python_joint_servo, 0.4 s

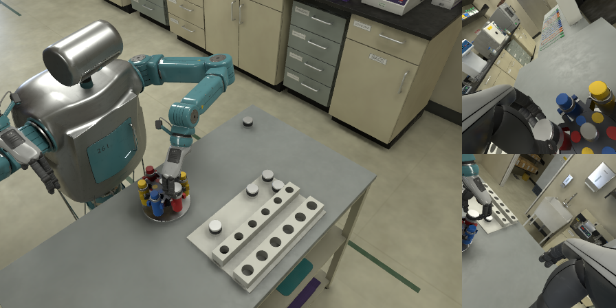R joints 144 77 -59 131 115 -115 60, 299 -314 322, 0 0 -100, 100 -1 0, 96, tips 15 -12 123, 21 106 124, 4 106 125. L joints 114 22 -89 103 92 -57 15, 477 -45 139, 1 0 -100, -36 93 0, 32, tips 16 -23 124, 21 -70 125, 4 -70 125. Torso joints 209. Base. Camera 1035 -568 1016, -40 59 -70, 83 56 1
right.servo_j([2.510, 1.349, -1.027, 2.295, 2.015, -2.012, 1.055])
right.gripper.move(0.096)
right.move_thumb(0.015, -0.012, 0.123)
right.move_index(0.021, 0.106, 0.124)
right.move_middle(0.004, 0.106, 0.125)
left.servo_j([1.992, 0.388, -1.551, 1.802, 1.603, -0.993, 0.265])
left.gripper.move(0.032)
left.move_thumb(0.016, -0.023, 0.124)
left.move_index(0.021, -0.070, 0.125)
left.move_middle(0.004, -0.070, 0.125)
torso.move(0.209)
base.move(0.000, 0.000, 0.000)

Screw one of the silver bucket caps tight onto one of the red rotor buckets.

right.servo_j([2.507, 1.352, -1.029, 2.297, 2.013, -2.009, 1.053])
left.servo_j([1.841, 0.228, -1.386, 1.372, 2.063, -1.335, -0.868])
left.gripper.move(0.017)
left.move_thumb(0.016, -0.043, 0.119)
left.move_index(0.020, -0.057, 0.122)
left.move_middle(0.005, -0.063, 0.123)
